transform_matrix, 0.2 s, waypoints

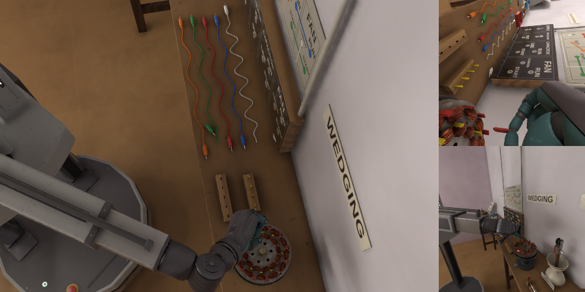R 643 341 185, 52 49 -70, -64 77 6, 0, tips 18 39 103, 20 53 103, 6 33 76, -8 30 68, -17 31 61. Base. Camera 694 116 1342, -22 27 -94, 77 64 0
matrix: -0.563 -0.640 0.523 0.643 -0.419 0.766 0.487 0.341 -0.713 0.055 -0.699 0.185; gripper: 0.000; thumb: 0.018 0.039 0.103; index: 0.020 0.053 0.103; middle: 0.006 0.033 0.076; ring: -0.008 0.030 0.068; little: -0.017 0.031 0.061
base: 0.000 0.000 0.000

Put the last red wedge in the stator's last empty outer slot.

matrix: -0.490 -0.752 0.440 0.672 -0.502 0.656 0.564 0.332 -0.713 0.056 -0.699 0.184; thumb: 0.018 0.042 0.102; index: 0.021 0.050 0.100; ring: -0.008 0.029 0.068; little: -0.017 0.032 0.061
